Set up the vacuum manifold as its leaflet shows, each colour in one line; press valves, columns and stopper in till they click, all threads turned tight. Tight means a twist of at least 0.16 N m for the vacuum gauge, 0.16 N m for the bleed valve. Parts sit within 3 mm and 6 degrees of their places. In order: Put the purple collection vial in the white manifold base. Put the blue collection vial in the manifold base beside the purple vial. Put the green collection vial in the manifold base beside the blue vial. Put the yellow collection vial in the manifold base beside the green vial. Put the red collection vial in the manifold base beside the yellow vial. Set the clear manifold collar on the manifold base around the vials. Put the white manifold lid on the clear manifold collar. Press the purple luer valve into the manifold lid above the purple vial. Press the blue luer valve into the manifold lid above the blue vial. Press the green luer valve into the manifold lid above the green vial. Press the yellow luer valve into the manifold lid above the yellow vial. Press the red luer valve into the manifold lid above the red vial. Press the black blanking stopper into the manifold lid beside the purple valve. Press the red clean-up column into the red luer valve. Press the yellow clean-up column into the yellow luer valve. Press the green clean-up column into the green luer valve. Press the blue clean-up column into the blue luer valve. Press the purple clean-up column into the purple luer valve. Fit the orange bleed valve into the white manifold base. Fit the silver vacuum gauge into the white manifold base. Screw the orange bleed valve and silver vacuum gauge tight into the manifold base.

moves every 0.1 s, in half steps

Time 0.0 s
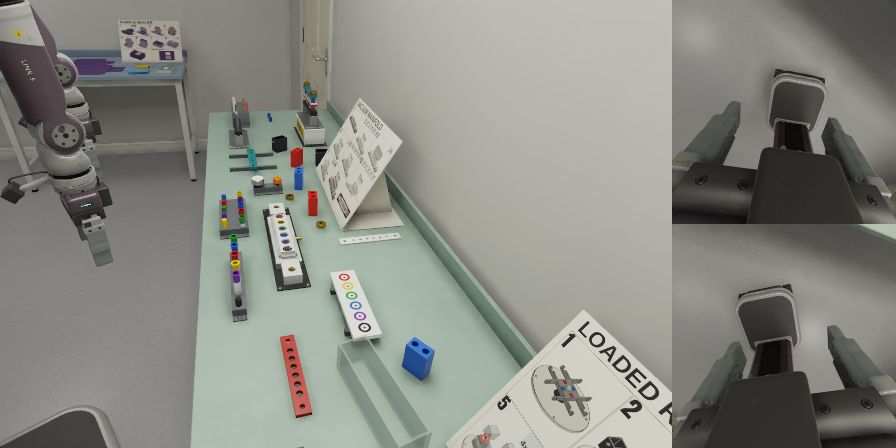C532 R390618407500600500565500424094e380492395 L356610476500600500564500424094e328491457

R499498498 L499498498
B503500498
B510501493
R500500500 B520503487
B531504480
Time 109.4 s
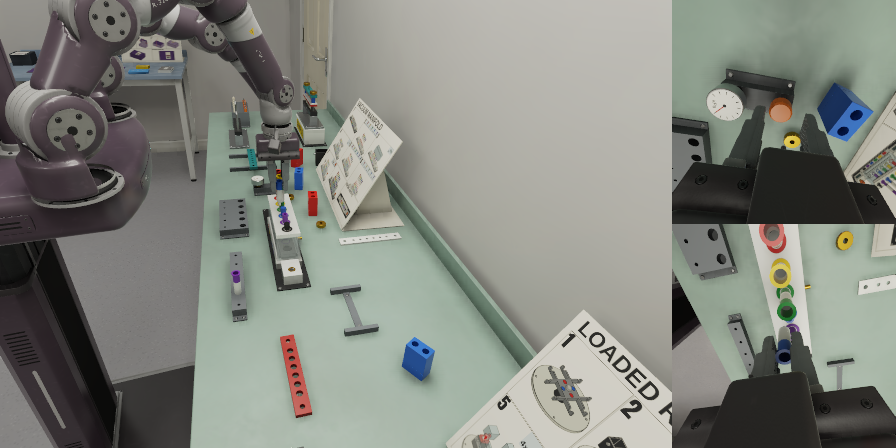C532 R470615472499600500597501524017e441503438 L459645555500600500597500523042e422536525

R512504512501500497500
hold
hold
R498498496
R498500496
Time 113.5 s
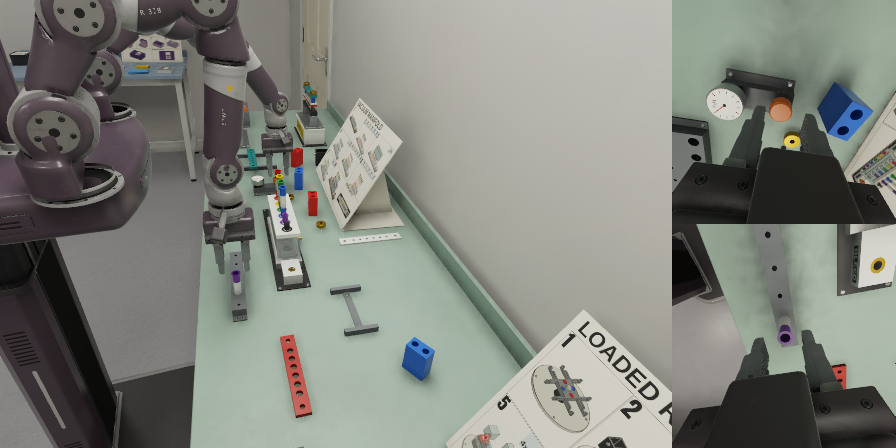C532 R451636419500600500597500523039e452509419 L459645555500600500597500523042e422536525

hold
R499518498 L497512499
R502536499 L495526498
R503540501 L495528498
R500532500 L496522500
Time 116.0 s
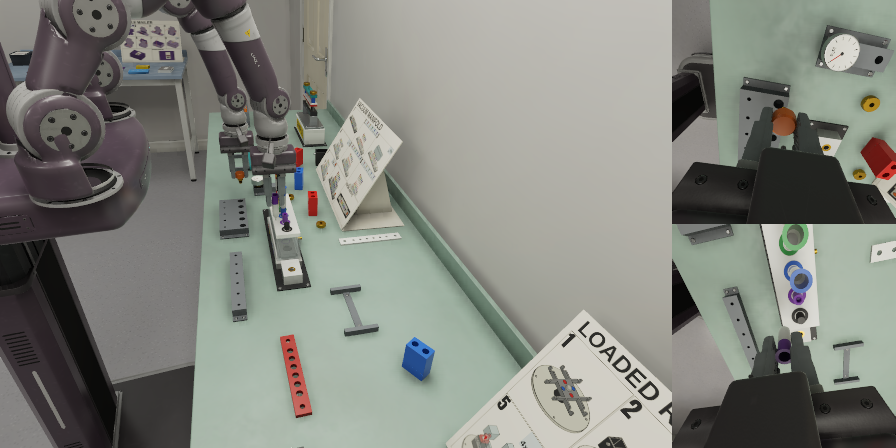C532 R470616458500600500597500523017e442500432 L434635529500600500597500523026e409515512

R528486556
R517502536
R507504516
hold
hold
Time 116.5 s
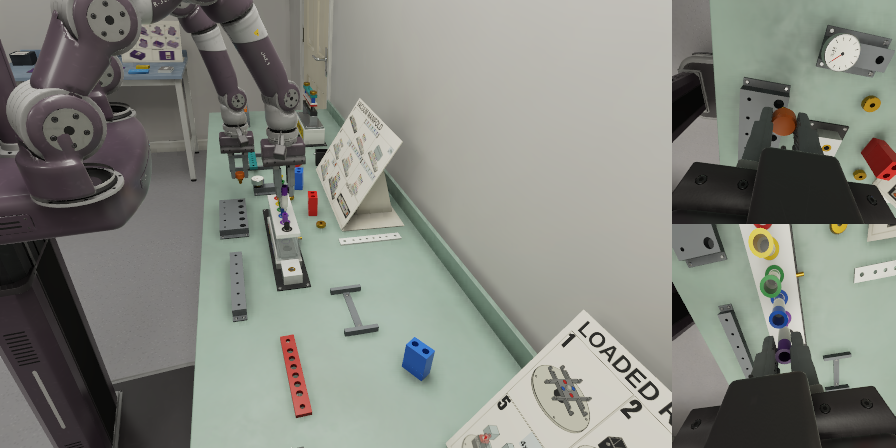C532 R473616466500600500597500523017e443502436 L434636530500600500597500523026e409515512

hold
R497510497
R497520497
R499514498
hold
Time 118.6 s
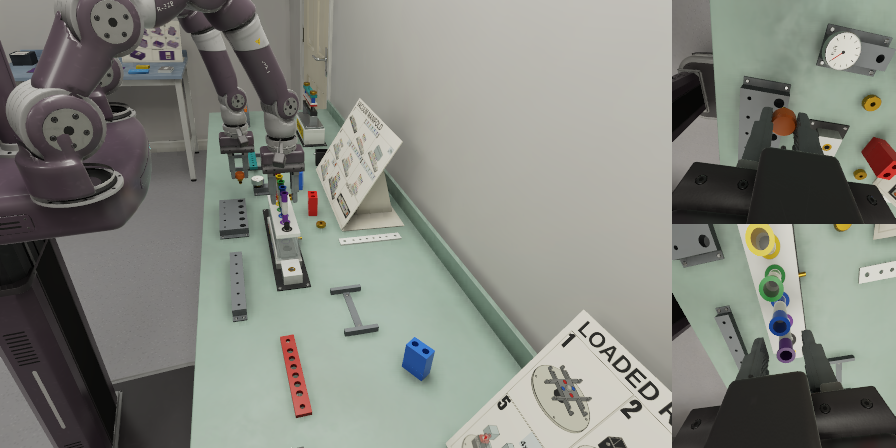C532 R473619465500600500597500523039e445505437 L434636528500600500597500523026e409515512

R500442491500498500500 L512502435
R499452454500490500500 L517502411
R498474415500482500500 L520502399500500500500
R499494397500478500500 L521502392
R500506394498476501503 L521504392
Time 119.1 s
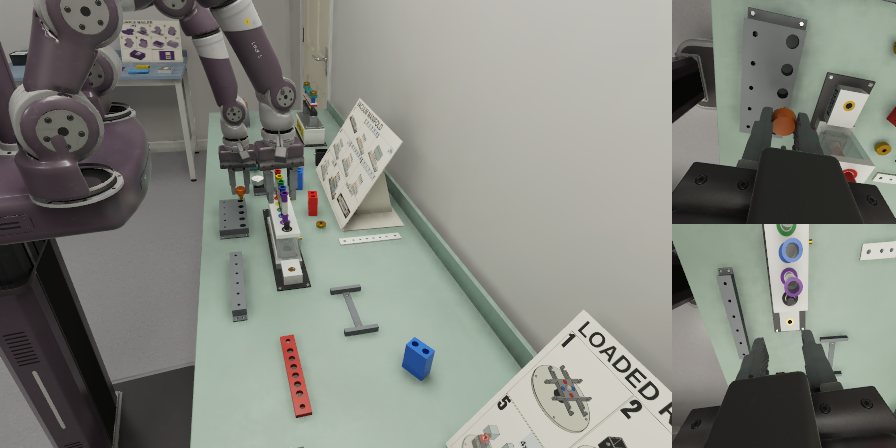C532 R473611448500600501593499536039e442496426 L439637504499600501597500523026e415514498

R498510395498476501500 L522504393
R498510395500476500500 L520504394
R499510393498476501500 L519504392
R499510393497476499500 L519504392
R497512393497476499500 L521504392
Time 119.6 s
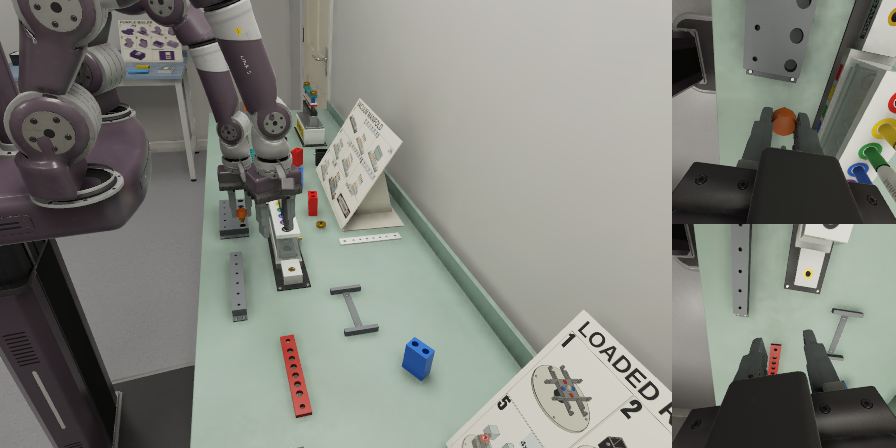C532 R474614420500600501583499556042e445493411 L446638475500600501597500523026e419516479

R497512393497476499500 L522504393
R497510393497476499500e508502465 L522504393e500520438
R498510395497476499500 L522504395
R499510397500478500500 L525504396
R499512402498478501500 L537504402
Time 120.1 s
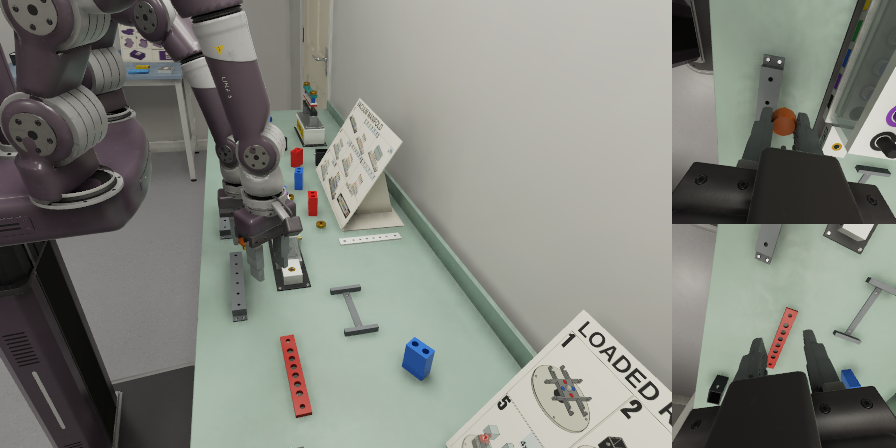C532 R474617392500600501569499573042e449494394 L453640447500600501597500523026e420521462

R498514424497482499500 L559504422
R497514451497490499500 L582504449
R498508477 L596506478
R499500494498498501500 L596506502
R498498501 L577508509
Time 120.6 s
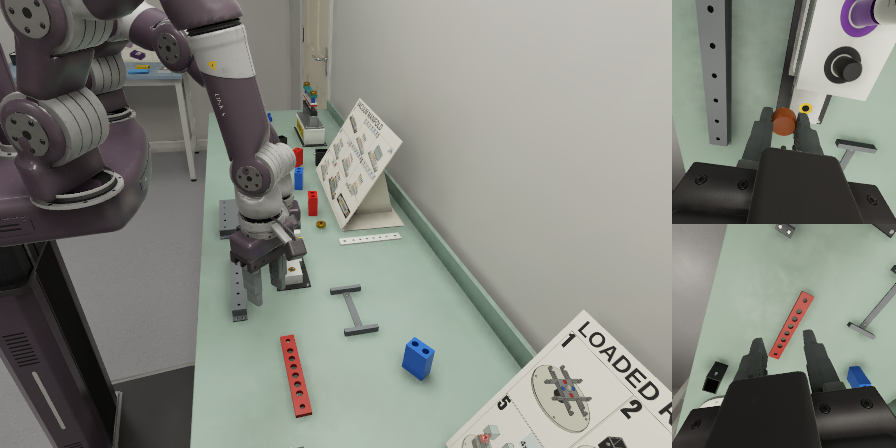C532 R475619383500600501563500578042e450496386 L475642439499600500597501523026e430533457

L550508508
L524506504
R496498500 L508500503
hold
hold
hold
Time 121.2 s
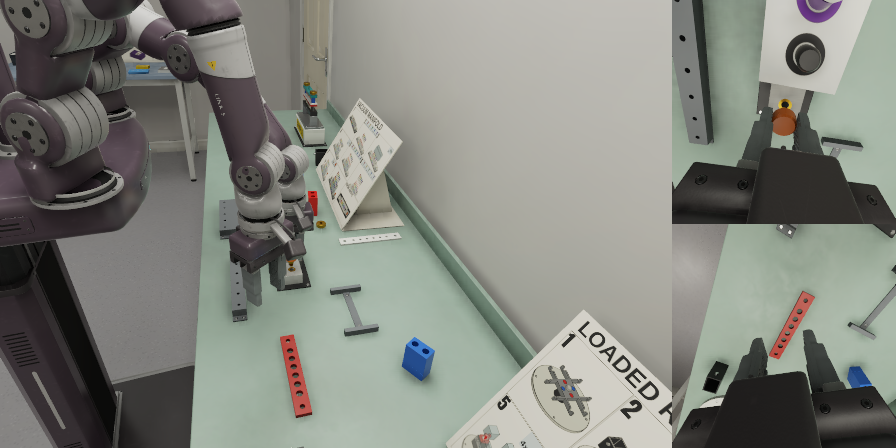C532 R475619382500600500563500578042e450497386 L480643440500600500597500523026e433537458

hold
R497498503 L496498502
hold
R497498503 L497498503
hold
hold
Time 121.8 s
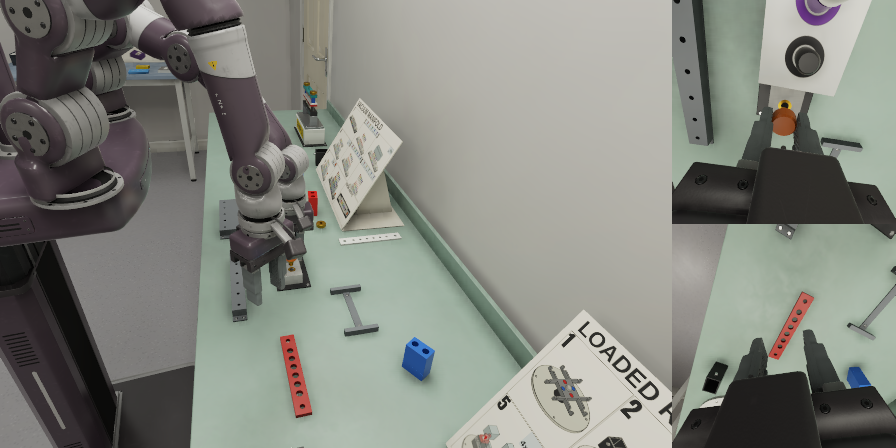C532 R475619383500600500563500578042e450497386 L480643440500600500597500523026e433537458

hold
L498508501
L500518500
L501516502
L499510503
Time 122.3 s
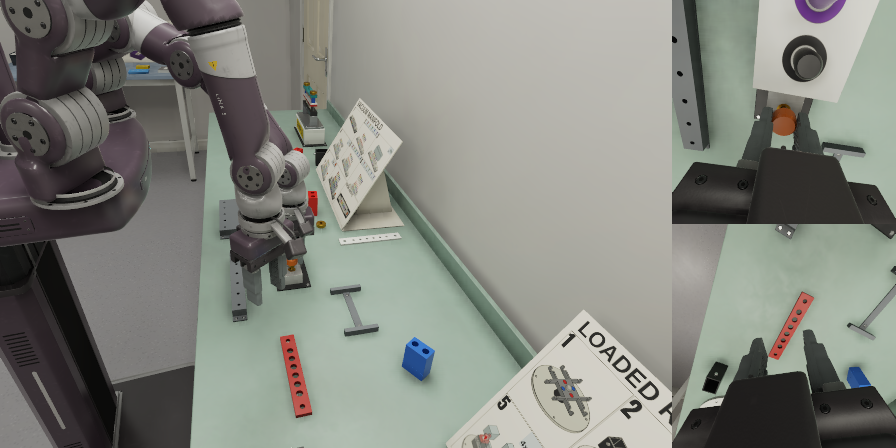C532 R475619383500600500563500578042e450497386 L481646440500600500597500523026e434540458

L496508502
L496510502
hold
hold
L498502501500544500500
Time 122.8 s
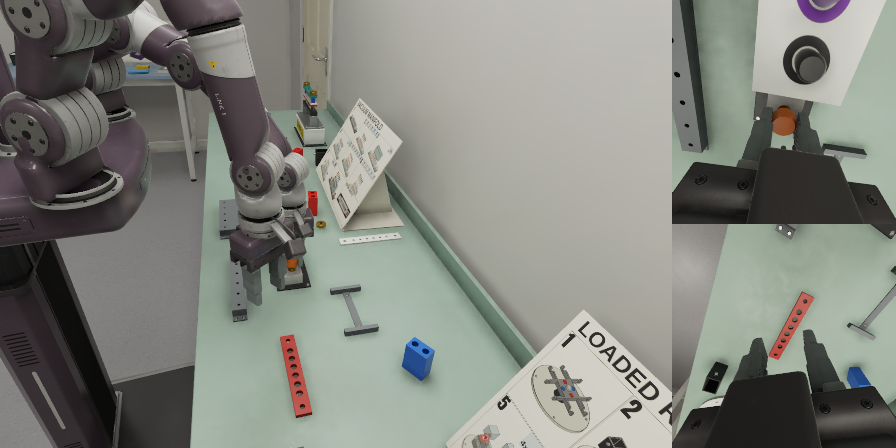C532 R474619383500600500563500578042e450497386 L481647440500600500598500519026e434541458

L498502501500588500500
L498502501500606500500
L499502503500608500500
L499502503500608500500
L499502503500608500500
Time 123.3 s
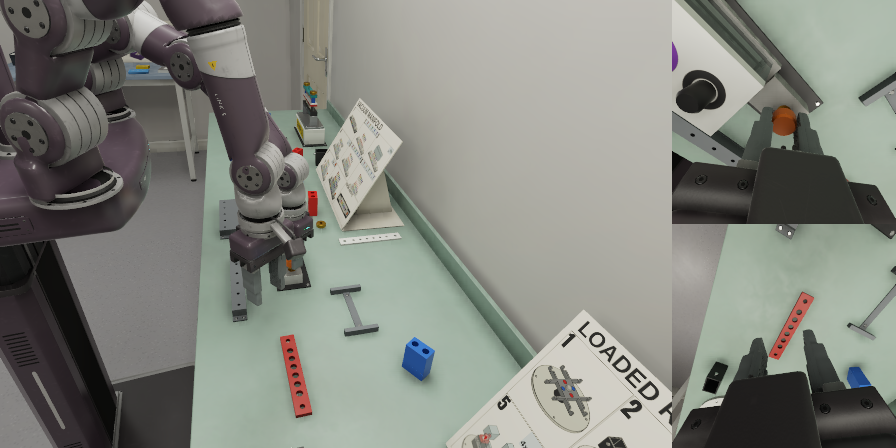C532 R474619383500600500563500578042e450497386 L480647440500600500570500429026e435541458

L499502503500608500500
L498502501500606500500
L500502500499606498500
Re502500499 L500502500499600498500e496508502
L500500500500564500500
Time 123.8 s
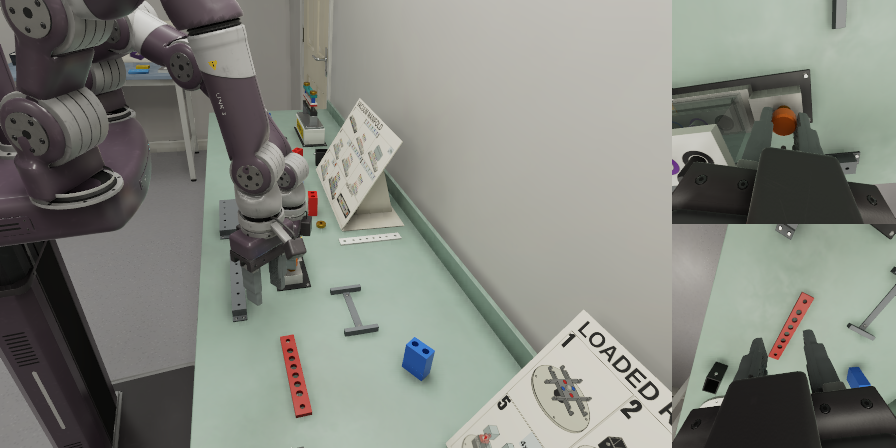C532 R475619383500600500563500578042e450497386 L480648440500600500484500401026e434541458

L500500500500524500518
hold
hold
R496496502
L496492502
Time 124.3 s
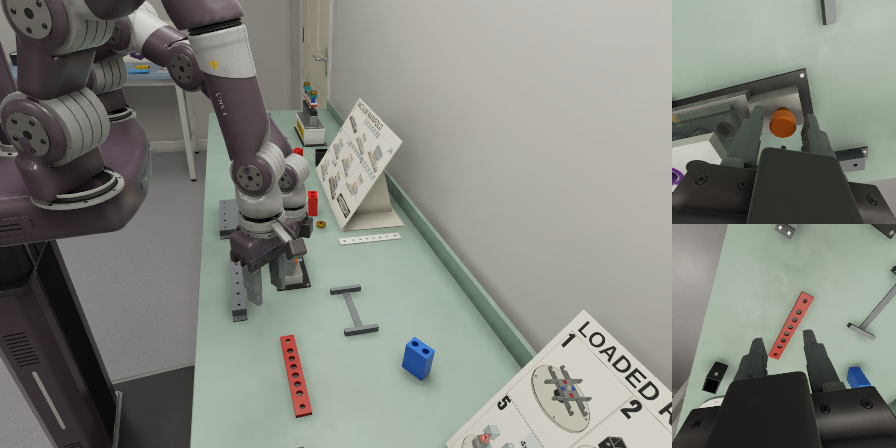C532 R475619383500600500563500578042e450496386 L481648440500600500480500402044e434542458

L496464502
L496432502
L489410501
L475406498500496500500
R496498502499500498500 L442434494500490500500
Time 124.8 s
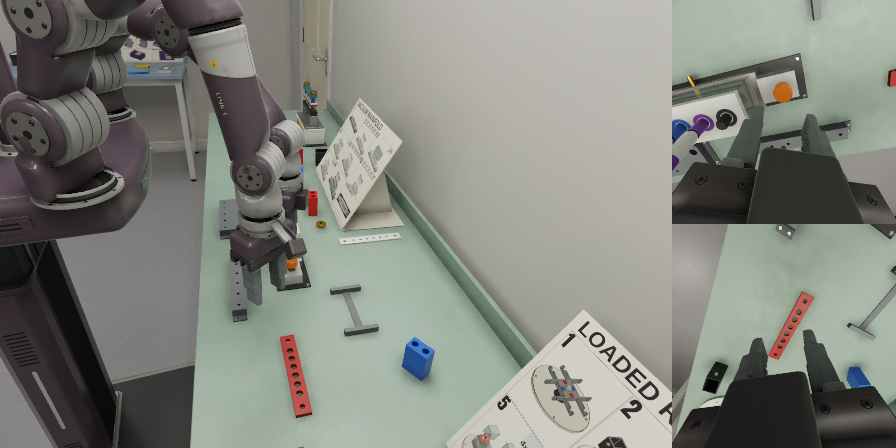C532 R475619383500600500563500578042e450496386 L477628439501600500482500402044e430527459

L411470492501484502503
L396494499501478502500
R499500507500498500500 L397502514501476502500
R502510534500492500500 L416506547499476503500
R505520564500482500500 L435508580499476503500
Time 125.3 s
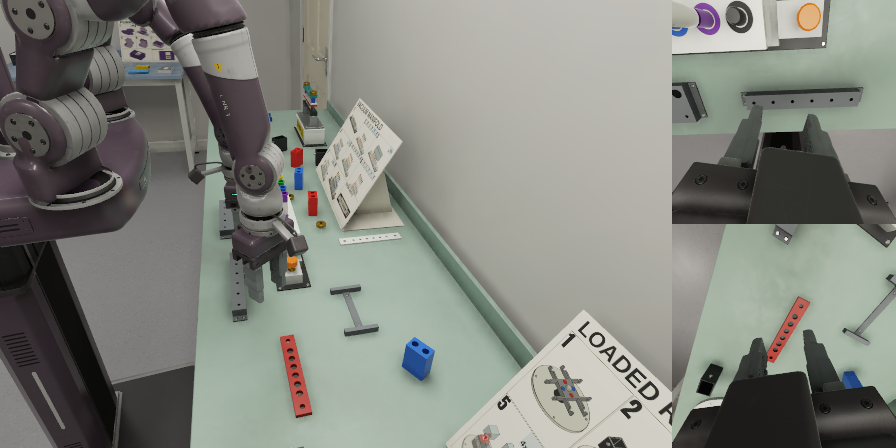C532 R475621387500600500559500580042e451497388 L453628445500600500502500400047e417514461

R508528589500476500500 L455508600500478500500
R507534602500472500500 L467506605500478500503
R506536605502470499500 L472506607501478502500
R506536605502470499500 L474506606503480501500
R506536605502470499500 L474504606503480501500
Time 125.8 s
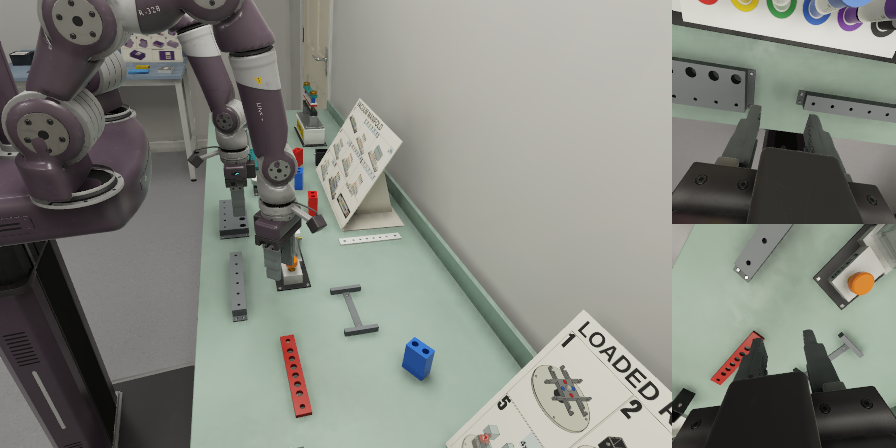C532 R477631414499600499536501593042e457506407 L445630473500600499522499402050e414510476

R508534604502470499500 L472504607503480501500
R508534604502472499500 L474506606502480499500
R506534599502472499500 L474506606502478499503
R504530575502478499500e501522537 L476506606503478501500e484508562
R503524549504486498500 L478506607503480501503
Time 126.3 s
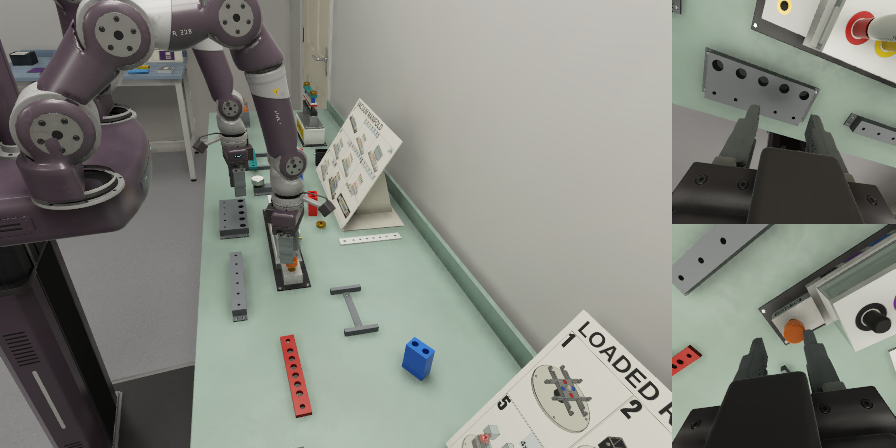C532 R478640438499600499513501599042e459516425 L438632501500600499540499409055e412510493

R501514526 L485504608503480501500
L494504608503478501500
L504504610503478501500
R499500498500500500500 L510504608503480501500
L516504607503480501500
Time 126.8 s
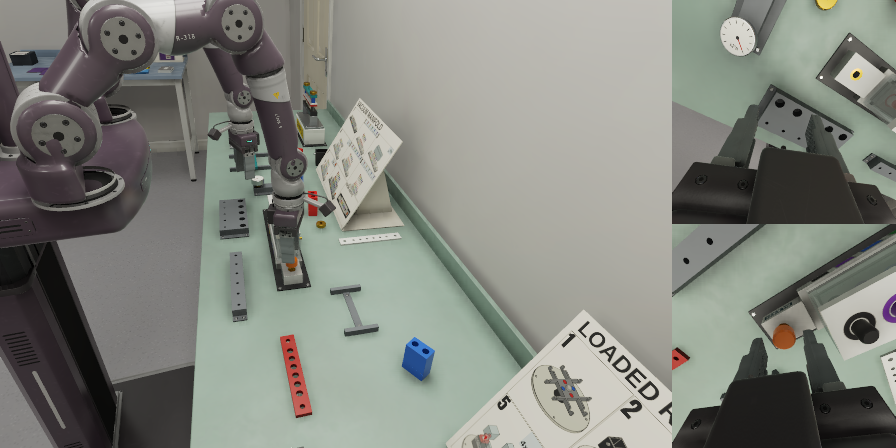C532 R479642440500600500512500599042e459518428 L439633530500600499557499418055e411514510

L518508606502480499503
L516522598504480498500
L515538586504482500500
L511544552
L503542521502496499500
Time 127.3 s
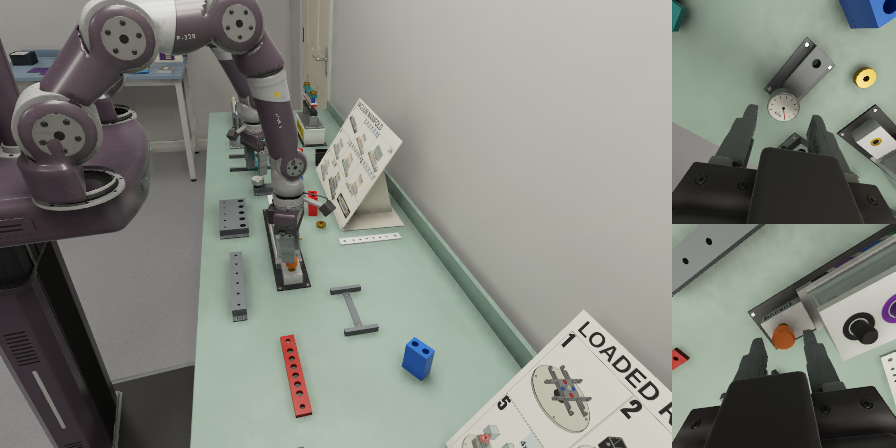C532 R479642441500600500512500599042e459518428 L443642551499600499568500427058e414525524

L500524504
hold
hold
hold
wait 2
R498498496 L498498496
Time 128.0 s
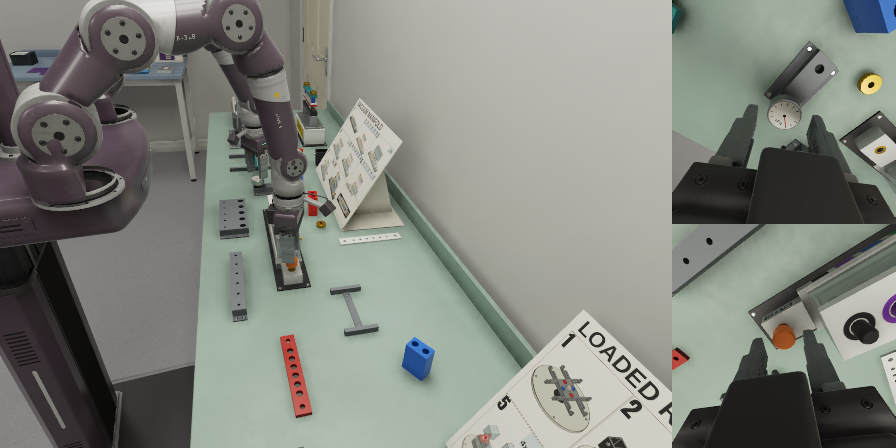C532 R479642440500600500512500599042e459518428 L443644551500600500569500427058e414528525

R500498496
L498498496
hold
hold
R499512498 L499514498
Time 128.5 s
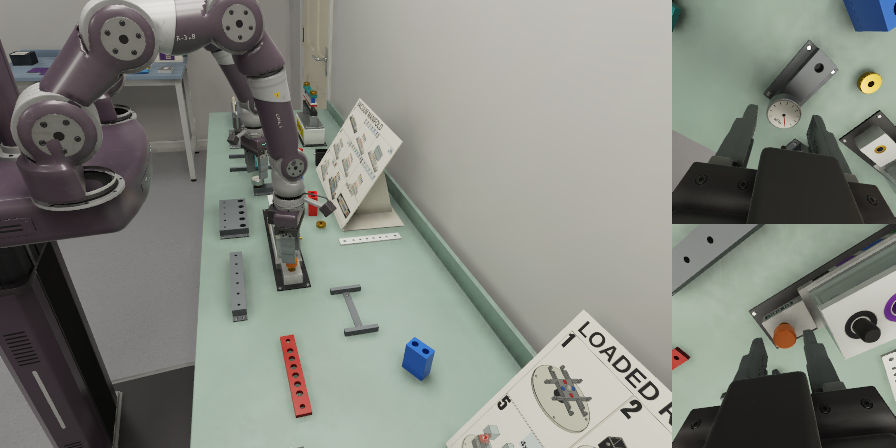C532 R479642440500600500512500599042e459518427 L443644551500600500569500427058e414528525

R499526498 L499528498
R502530499 L499530498
R502524499 L499524498
R500512500 L498512496
hold
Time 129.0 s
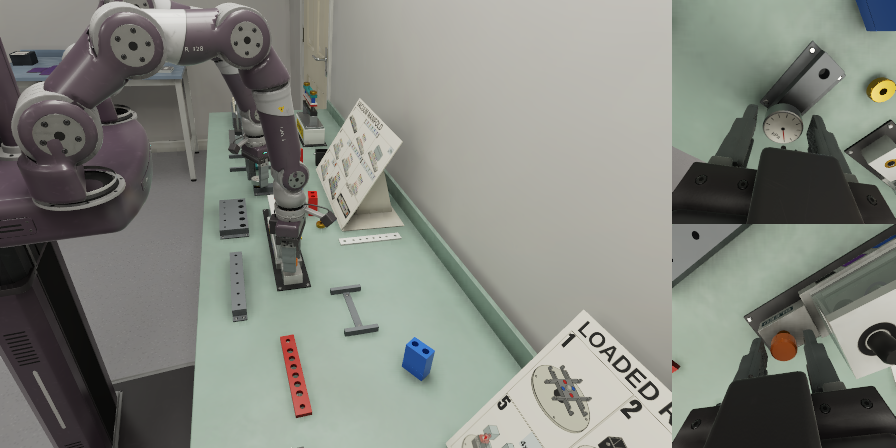C532 R479648440500600500512500599042e461524428 L443651551500600500569500427058e416533526

hold
R499498498500500500460 L497498499500500500460
R499498498500500500460 L500498500500500500460
R499498498500500500469 L500498500500500500460
hold
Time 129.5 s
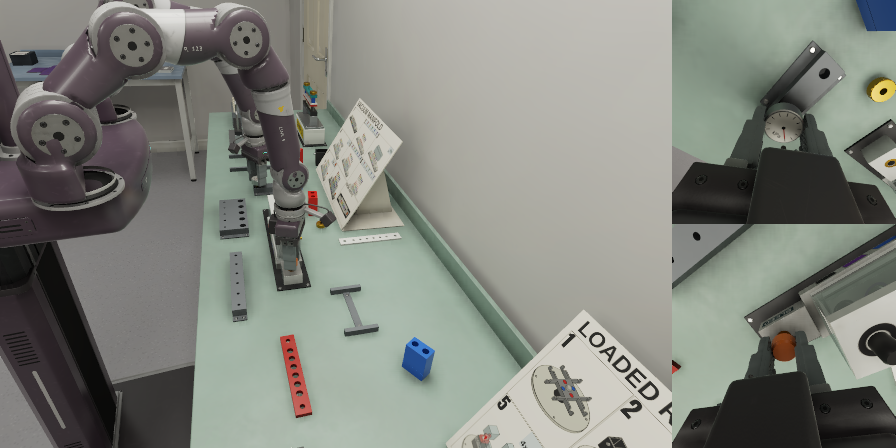C532 R479648440500600500512500599026e461524428 L443651551500600500569500427040e416534526

L499492498
L499468498
L502442495
L514432472
L526436446
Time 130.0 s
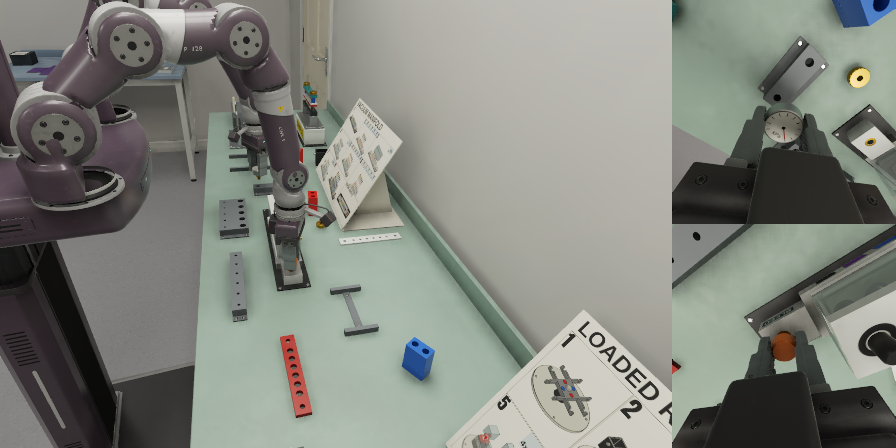C532 R479648440500600500512500599026e461524428 L445639547500600500569500427040e415525523

L536454429
L543474416
L545496411
L545508411
L544516414
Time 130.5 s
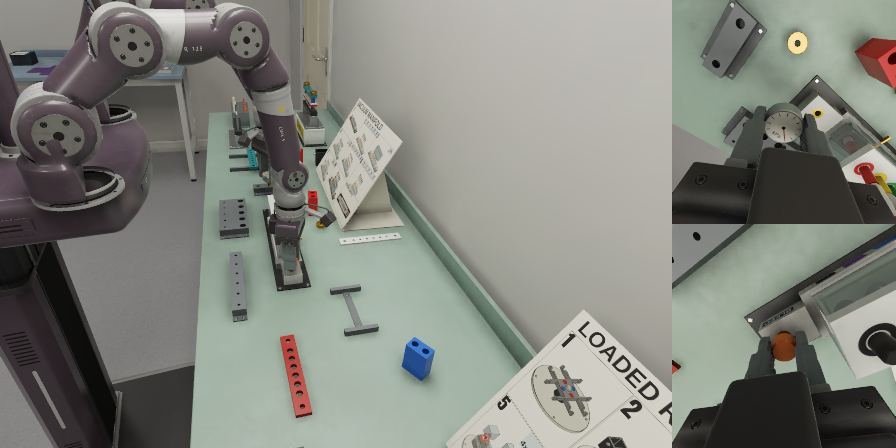C532 R479648440500600500512500599026e461524429 L457636525499600500569501427040e421520509

L541520422
L530520440
L519518460
L510510478
hold
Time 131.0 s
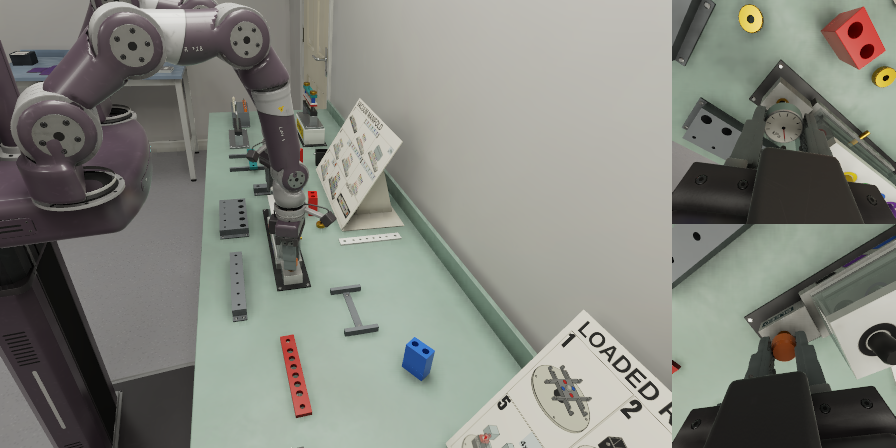C532 R479648440500600500512500599026e461524429 L463640514500600500569500427040e427525502

hold
hold
L496512500
L493526499
L495524498502500499500
L497514499
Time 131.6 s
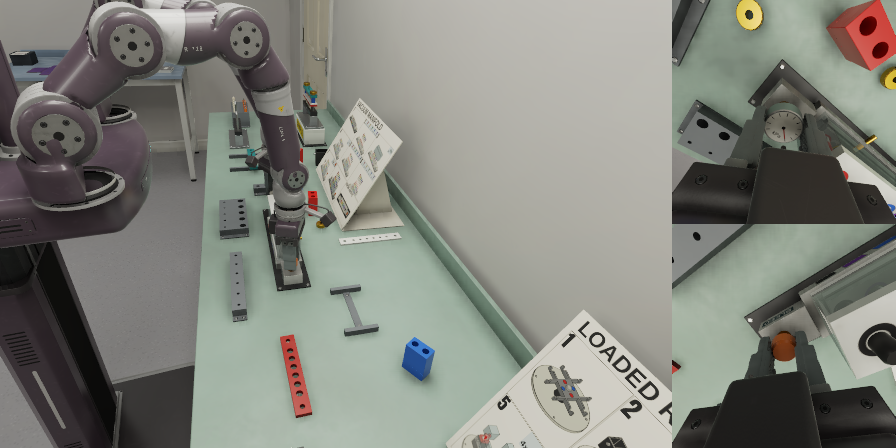C532 R479648440500600500512500599026e461524429 L463645514500600500569500427040e428528502

L497508499
L497508499
L499508498
L499508498
L500504500
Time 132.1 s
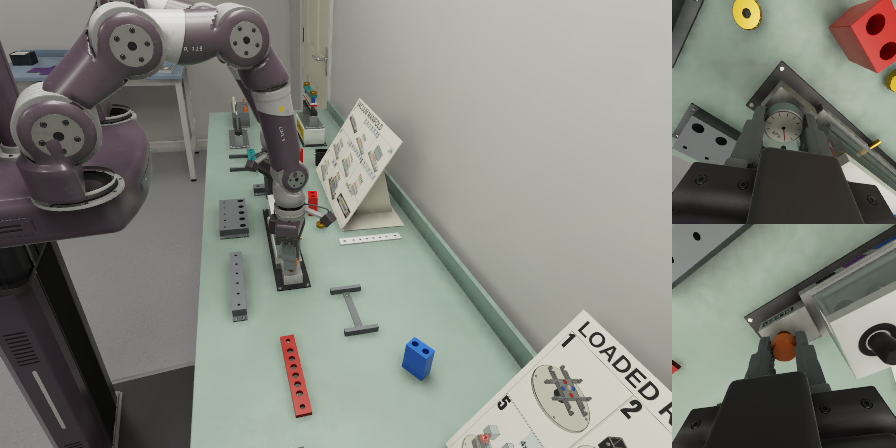C532 R479648440500600500512500599026e461524429 L462647514500600500569500427040e428530502

hold
hold
R499498498500542500500 L500502500500546500500
R499498498500586500500 L500502500500592500500
R499498498500600500500 L500502500500608500500
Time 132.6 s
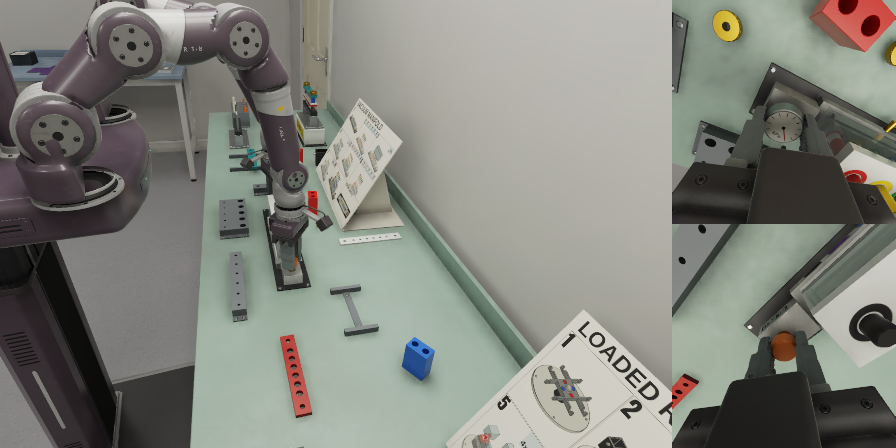C532 R479648440500600500542500591026e461524429 L462647514500600500541500409040e428530502

R499498498500602500500 L499502498500610500500
R500498500500602500500 L499502498500608500500
R500498500500602500500 L499502498500610500500
R500498500500602500500 L499502498499610498500
R500498500500602500500 L499502498499610498500
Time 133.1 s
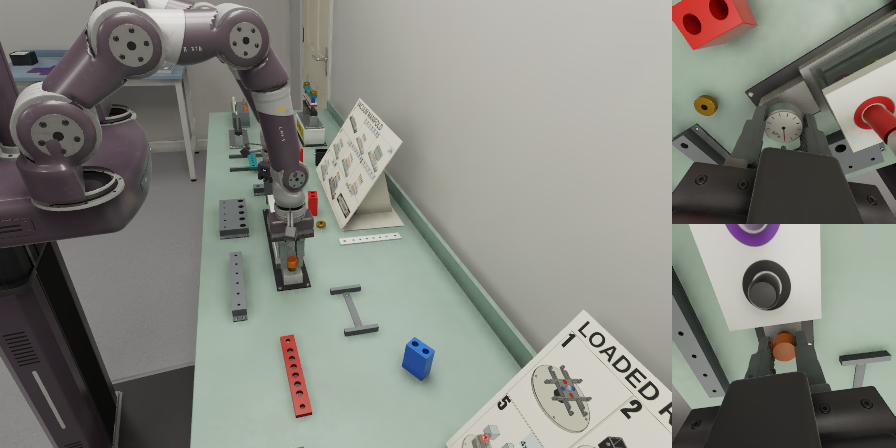C532 R479648440500600500598500518026e461524429 L462647514500600500444500417040e429530503

R500498500500602500500 L499502498500610500500
R499498498500602500500 L498502496500610500500
R499498498500602500500 L498502496500610500500
R499498498500602500500 L498502496500610500500
R500498500500602500500 L498502496500608500500
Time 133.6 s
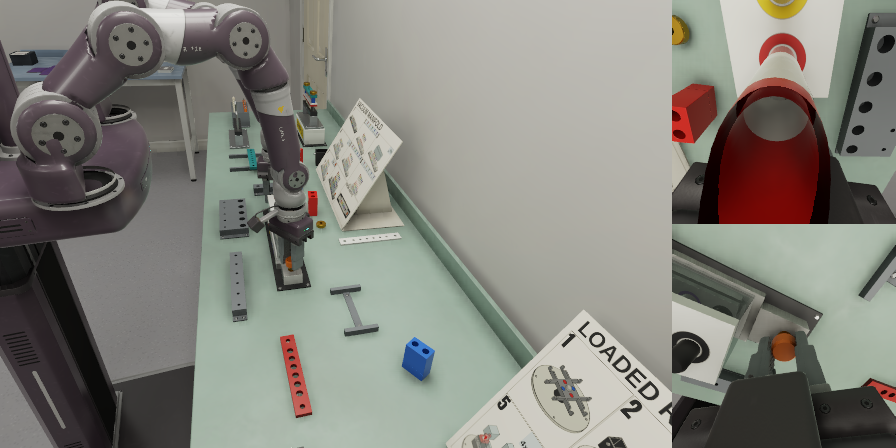C532 R479648440499600500570500429026e461524429 L463647514500600500400500506040e429530503

R500498500500602500500 L498502496500608500500
R500496500502602499500 L498502496500610500500
R500496500502594499514 L497502497498604501513
R499496498500558500500 L497502497498564501500
R499498498500522500500 L499498498500522500500
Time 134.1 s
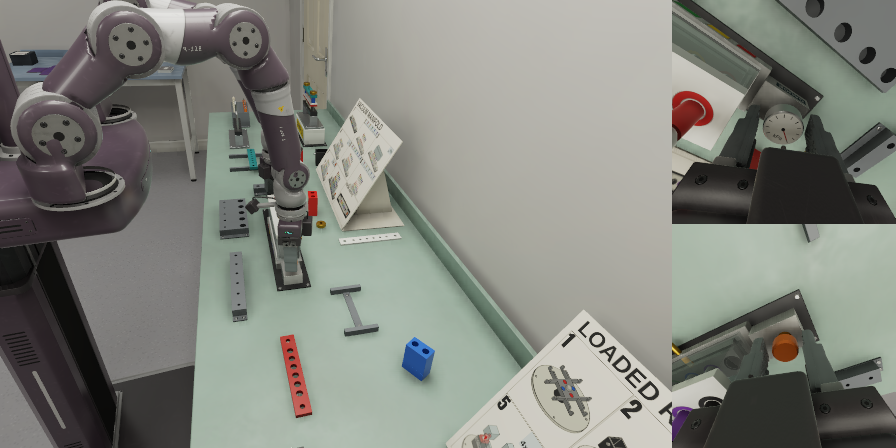C532 R479648440499600500496500400040e461524428 L463648514499600500441500581053e429530503

hold
L497498499
hold
R497498499500492500500 L497498499499492498500
R497498499500456500500 L499498498500456500500
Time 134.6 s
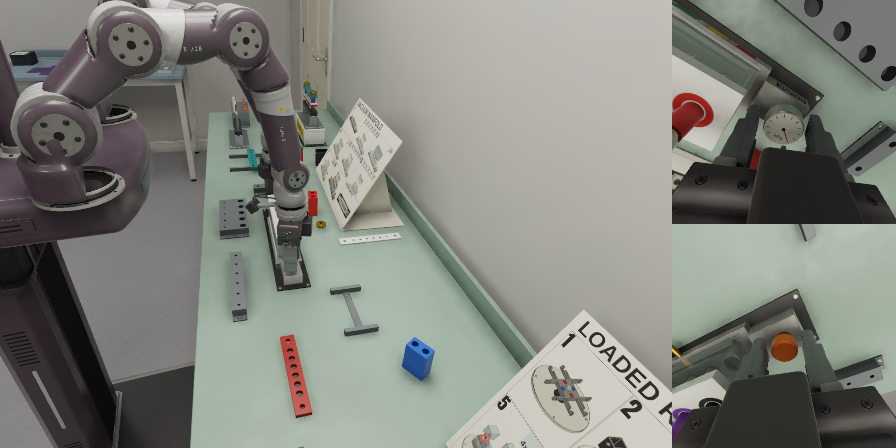C532 R479648440499600500500500400040e461524428 L463648514500600500437500577053e429530503

R497498499500418500500 L500498500500414500500
R499498498500402500500 L500498500500396500500
R499498498500398500500 L497498499500392500500
R497498499500398500500 L497498499500392500500
R497500499499398498500 L499498498500392500500
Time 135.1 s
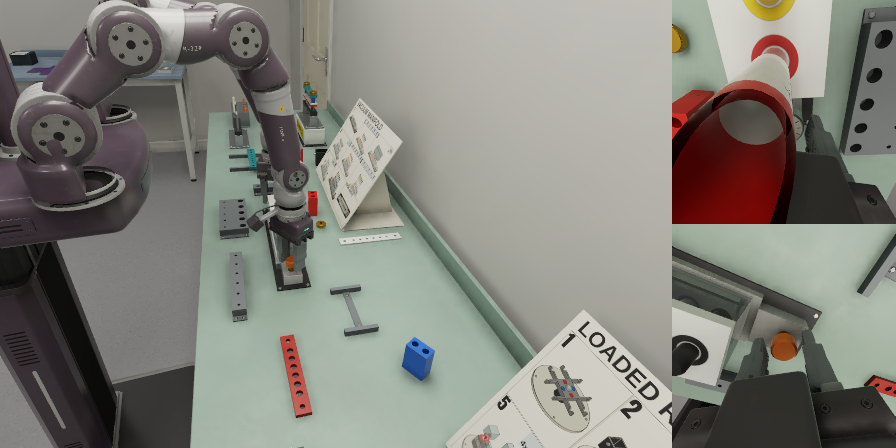C532 R479648440499600500580500440040e461524428 L463648514500600499400500490053e429529503

R500500500499398498500 L499498498501390502500
R500498500500398500500 L498498501501392502500
R497498499500396500500 L498498501500390500500
R497498499500398500500 L497498499500392500500
R497498499500398500500 L499498498500392500500
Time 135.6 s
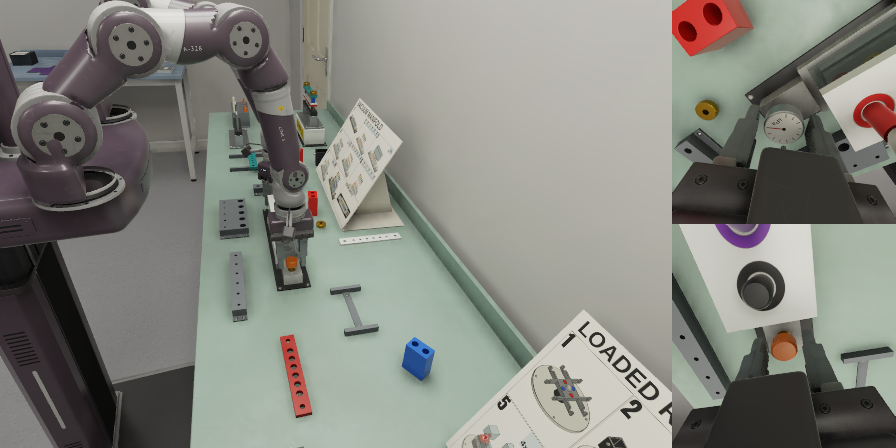C532 R479648440500600500595500532040e461524429 L463648514500600500457500410053e430529503

R499498498500400500500 L499498498500392500500
R499498498499398498500 L497498499500392500500
R500498500499398498500 L497498499500392500500
R498500501500400500500 L497498499500392500500
R497500499500406500500 L499498498500400500500
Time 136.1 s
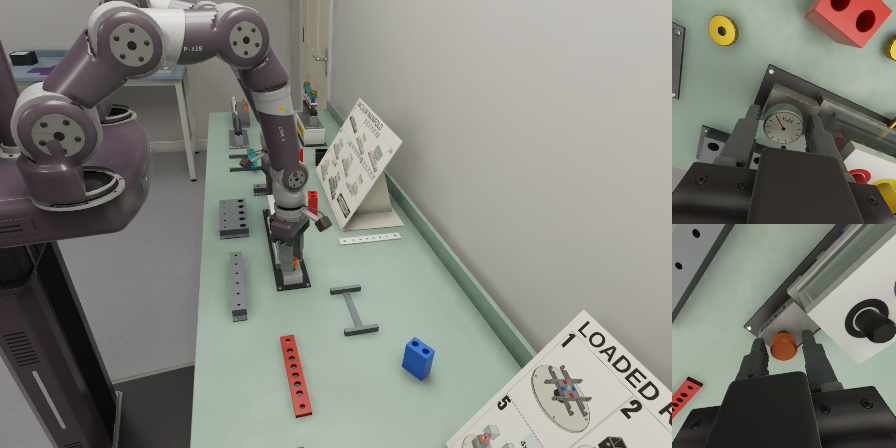C532 R479648440500600500529500596040e461524429 L462648514500600500554500416053e430529503

R497498499500440500500 L500498500500436500500
R499498498500478500500
L497498499500496500500
R497498499500500500460 L499498498500500500460
L499498498500502500460
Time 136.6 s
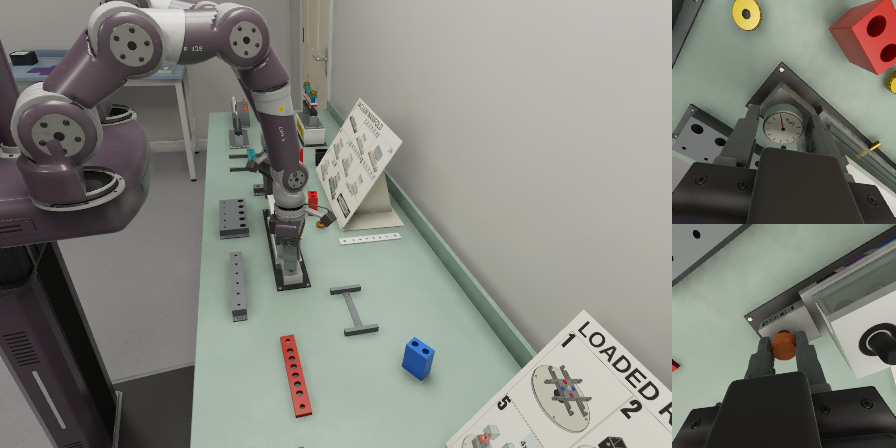C532 R479648440500600500511500599026e461524429 L463648514500600500569500427041e430529503

L497498499500502500460
L499498498500500500490
R497498499500508500500 L499498498500508500490
R497498499500544500500 L499498498500546500490
R497498499500582500500 L499498498500586500500
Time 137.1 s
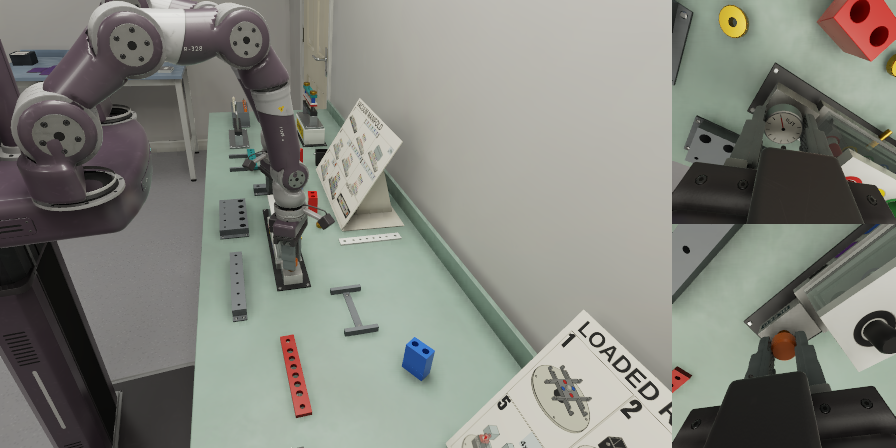C532 R479648440500600500533500594026e461524429 L463648514500600500550500413040e430529503

R497498499500598500500 L499498498499604498500
R497498499502602499500 L499498498499610498500
R498498501502604499500 L499498498500610500500
R498498501500604500500 L499498498500608500500
R498498501502602499500 L499498498499608498500
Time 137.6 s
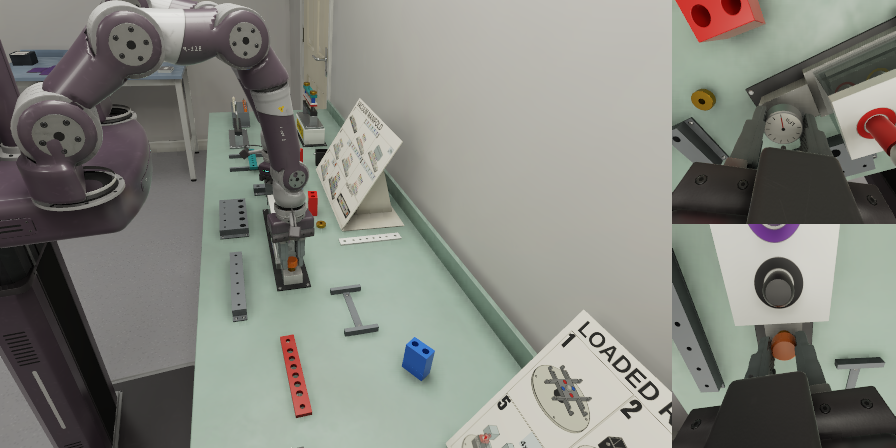C532 R479648440500600499596500527026e460524429 L463648514500600500452500412040e430529503

R498498501502602499500 L499498498499608498500
R500498500502604499500 L499498498500610500500
R500498500502602499500 L499498498500608500500
R500498500502602499500 L499498498499608498500
R500498500502600499500 L499498498498608501500
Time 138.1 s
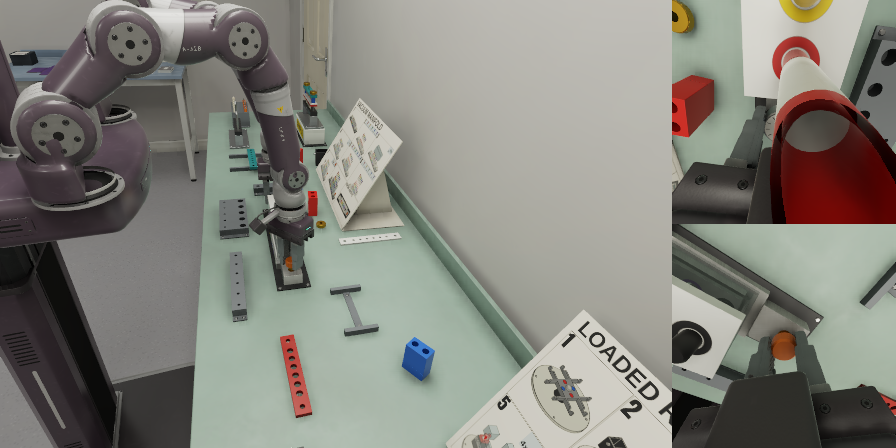C532 R479648440499600500577500436026e460524428 L463648514500600500400500495040e431529503

R500498500500602500500 L499498498498610501500
R500498500500602500500 L499498498500608500500
R500496500501602497500 L499498498500608500500
R502496499501596497500 L499498498498602501500
R502496499500560500500 L499498498500562500500
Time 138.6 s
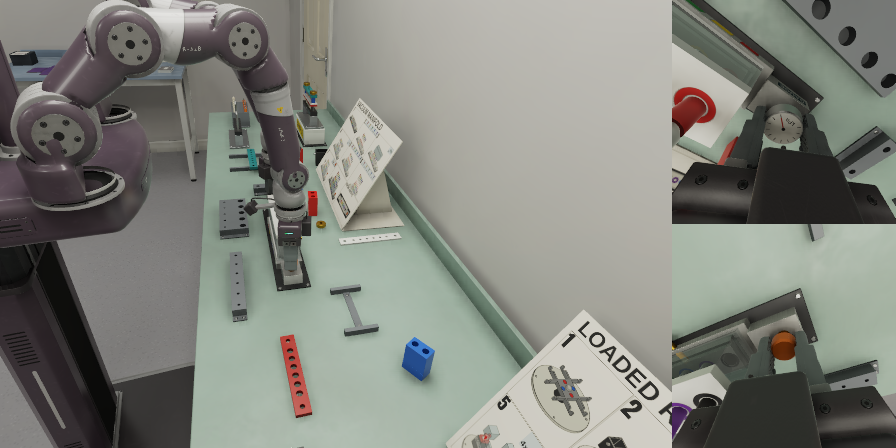C532 R479648440499600500498500400026e460524428 L463648514500600500439500579040e431529503

L499498498500522500500
hold
hold
R502496499499500498514 L499496498500500500513
hold
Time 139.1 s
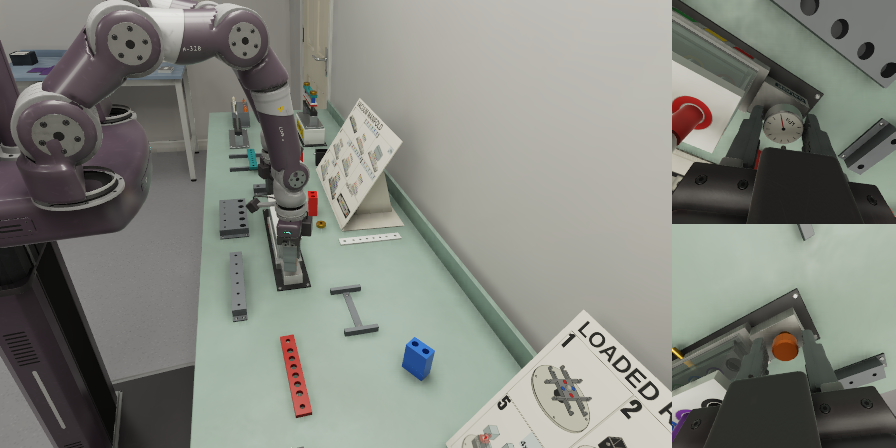C532 R479648440500600500493500400040e460524428 L463648514500600500443500582053e431529503

hold
hold
R497498499500492500500 L498500501500492500500
R497500499500456500500 L498500501500454500500
R497500499500418500500 L497498499500414500500
